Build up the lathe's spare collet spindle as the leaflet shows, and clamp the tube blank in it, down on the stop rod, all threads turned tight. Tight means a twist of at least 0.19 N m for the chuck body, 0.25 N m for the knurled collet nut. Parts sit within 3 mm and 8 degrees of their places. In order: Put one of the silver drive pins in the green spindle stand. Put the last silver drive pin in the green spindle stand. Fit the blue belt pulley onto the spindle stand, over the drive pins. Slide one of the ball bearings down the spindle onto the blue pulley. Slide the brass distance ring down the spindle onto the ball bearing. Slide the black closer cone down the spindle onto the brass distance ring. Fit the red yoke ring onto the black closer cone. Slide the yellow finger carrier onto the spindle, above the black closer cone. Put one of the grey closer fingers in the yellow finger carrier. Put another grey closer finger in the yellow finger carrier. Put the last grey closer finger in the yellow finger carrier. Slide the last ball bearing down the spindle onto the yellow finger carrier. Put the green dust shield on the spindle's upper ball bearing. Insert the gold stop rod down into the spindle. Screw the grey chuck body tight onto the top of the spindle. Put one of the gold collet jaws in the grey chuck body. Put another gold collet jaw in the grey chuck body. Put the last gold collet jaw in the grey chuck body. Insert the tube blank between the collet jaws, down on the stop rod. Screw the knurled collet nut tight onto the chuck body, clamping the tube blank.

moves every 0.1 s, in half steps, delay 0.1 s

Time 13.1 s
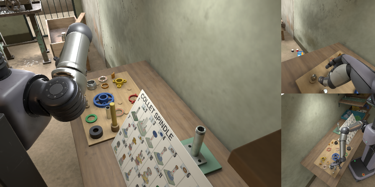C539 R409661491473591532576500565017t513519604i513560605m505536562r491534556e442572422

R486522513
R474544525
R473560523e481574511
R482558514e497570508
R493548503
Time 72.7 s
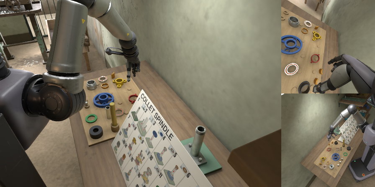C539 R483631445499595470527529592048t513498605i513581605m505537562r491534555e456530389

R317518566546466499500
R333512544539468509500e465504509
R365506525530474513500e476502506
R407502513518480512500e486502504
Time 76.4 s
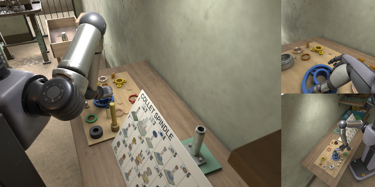C539 R447668456470580552586500551048t513498605i513581605m505537562r491534555e457561417

R497532499
R499518498
hold
hold
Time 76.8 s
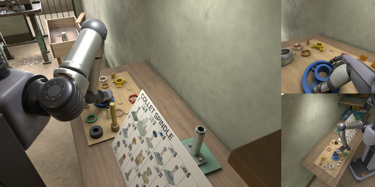C539 R447673456470580552586500551048t513498605i513581605m505537562r491534555e456568420

R497500499
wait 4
R498500501
hold
Ri500499501
hold
hold
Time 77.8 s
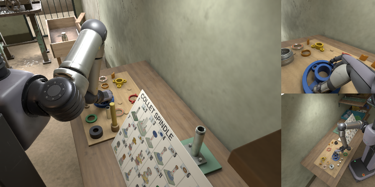C539 R447673456470580552586500551049t513498605i513581605m505537562r491534555e456568420

hold
Ri500499500
Rt500504500i500497500
hold
Ri500497500
Rt500503500i500497500
Rt500503500
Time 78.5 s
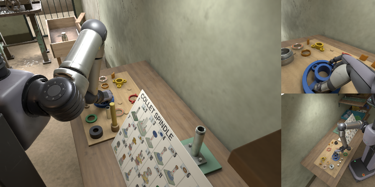C539 R447673456470580552586500551042t513502605i513578606m505537562r491534555e456568420

Rt500503500i500497500
Rt500503500
Rt500503500i500497500
hold
Rt500502500i500497500
Rt500497500
Ri500498500
Ri500497500
hold
Rt500498500i500497500
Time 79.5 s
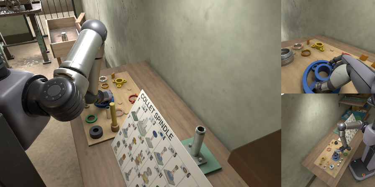C539 R447673456470580552586500551037t513503605i513571606m505537562r491534555e456568420

Ri500497500
Ri500496500
Rt500498500
Rt500502500i500497499
Rt500512500i500489498m500500499r500500499
Rt501523499i502480496m500500497r500500497
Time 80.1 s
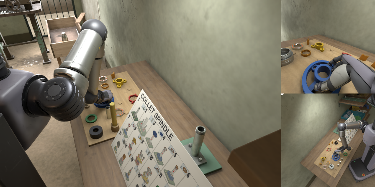C539 R447673457470580552586500551037t513502605i513566605m505537562r491534555e456568420

Rt502528496i503475493
Ri503476493m500500497
Rt502529494i503473491m500500497r500500498
Ri503472491r500500498
R499494498m500500497r500500498
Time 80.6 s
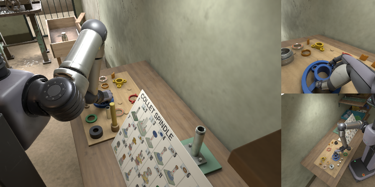C539 R447673456470580552586500551030t513507605i513564605m505537558r491534552e456568420

R499486498r500500498
R499476498
R499460498t503528495m500500498r500501498
R500438500
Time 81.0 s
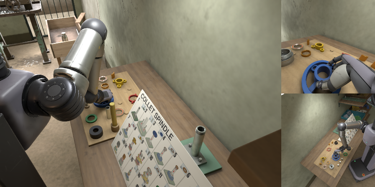C539 R447672456470580551586500551030t512507605i514564605m506537555r491534550e456567419

R509412496502510499500
R524390494502526499500m500501498r500501498
R543382488500544500500
R560382482500556500500
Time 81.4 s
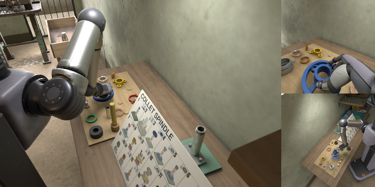C539 R449660456472580553589500547030t512507605i514564605m506537554r491535548e457555414

R574390476501564502500
R585398471501570502500
R594408465500574500500
R598418460500576500500
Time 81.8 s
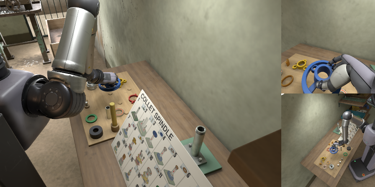C539 R460642453491580560599500515031t512507605i514564605m506538552r491536547e456540402

R600426455500576500500t505528495
R601434453500576500500
R603440447500576500500
R603448445500578500500
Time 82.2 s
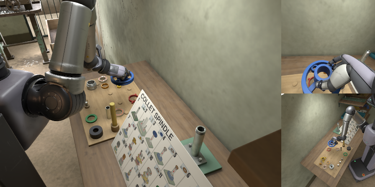C539 R478630447516580558597500474031t513507605i514564605m506538552r491536547e457532392

R600454440500578500500
R599460436497578499500
R597464433497576499500
R596470431497576499500
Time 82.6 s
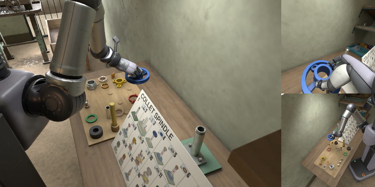C539 R495622437538580547577500436031t514507605i514563605m506538552r491536547e462530387

R593474428500576500500
R591478424500576500500e535510495
R588484421500576500500e539514498
R586488418499576498500
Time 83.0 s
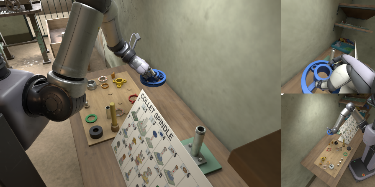C539 R511618425554580526544500410031t514507605i514563605m506538552r491536547e468531384

R584492414499576498500
R583496411499576498500
R579500408499576498500
R576506405499574498500
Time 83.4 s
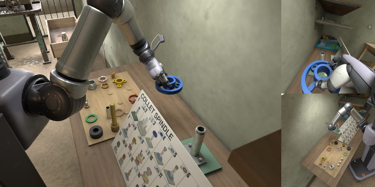C539 R526617411560580501502500400031t514507605i514563605m506538552r491536547e476534384

R572510402499574498500
R569514399499574498500
R565520396500576500500
R560526394500576500500
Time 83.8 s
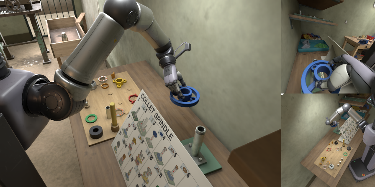C539 R538619395555580476461500408031t514507605i514563605m506538552r491536547e486540382

R552532400499570498500
R543534411499562498500
R530534430499548498500t501529495
R518532448
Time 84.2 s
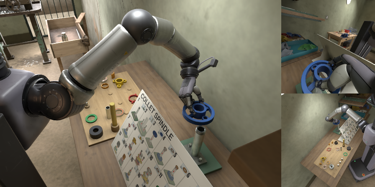C539 R548624378541580456428499431031t514507605i514563605m506538552r491536547e496550378

R508526468
hold
hold
hold
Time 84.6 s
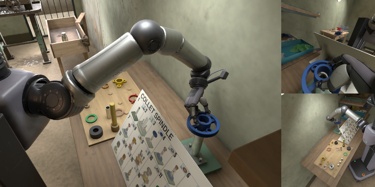C539 R550629371536580451420500441031t513507605i514563605m506538552r491536547e500554376

hold
R496506495502502499500
R493514494504504500500
R492518492
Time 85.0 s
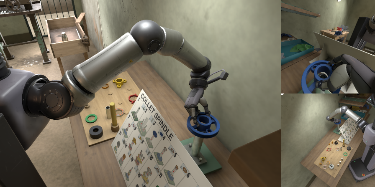C539 R550629371536580451420500441031t513507605i514563605m506538552r491536547e501555376

R494518496
R495516498
R496520500
R498536501
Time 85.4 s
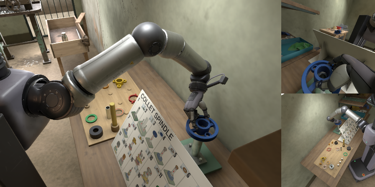C539 R550633370535581452419501442031t513507605i514563605m506538552r491536547e502556375

R498556501t504529495
R497578499
R497592499e520562520
R497602499502500499500e520572524
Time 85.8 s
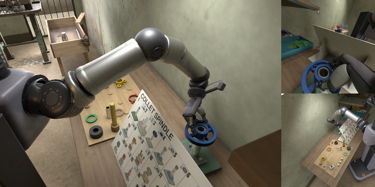C539 R549641370535581452419500442031t513507605i514563605m506538552r491536547e504561376

R499602498
R499596498
R499584498
R497562499
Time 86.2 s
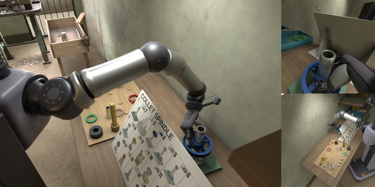C539 R549657370535581452419500442031t514507605i514563605m506538552r491536547e506573380

R497540499
R497520499
hold
hold
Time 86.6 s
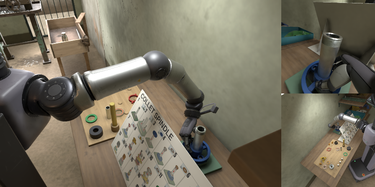C539 R549666370535581452419501442031t514507605i514563605m506538552r491536547e507580382

hold
R499504498
R499510498
R499512498
R497512499
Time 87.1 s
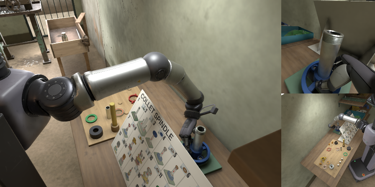C539 R549667370535581453419501442031t514507605i514563605m506538552r491536547e507581382

hold
hold
hold
hold
Rt501515499i500486497
